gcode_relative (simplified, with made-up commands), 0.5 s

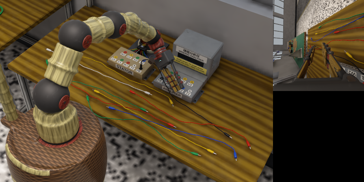R 634 -213 177, -33 -76 -56, -7 61 -79, 28. Base. Camera -552 -735 1511, 57 37 -73, 55 -84 1

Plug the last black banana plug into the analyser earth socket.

G91 G1 X-0.3 Y-118.6 Z-11.5 A16.0 B-18.7 C-37.2 S28.2
